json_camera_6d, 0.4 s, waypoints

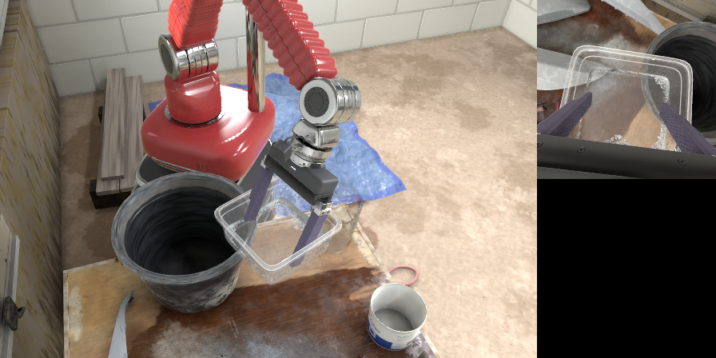R 8 105 867, -33 83 45, -61 -55 57, 123. Camera 917, 1 -72 -69
{"arm": {"position": [0.008, 0.105, 0.867], "rotation": [-0.719, 0.089, -0.689, -0.614, -0.547, 0.570], "gripper": 0.123}}

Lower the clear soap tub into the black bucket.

{"arm": {"position": [-0.088, 0.077, 0.894], "rotation": [-0.775, 0.031, -0.632, -0.524, -0.592, 0.613], "gripper": 0.125}}
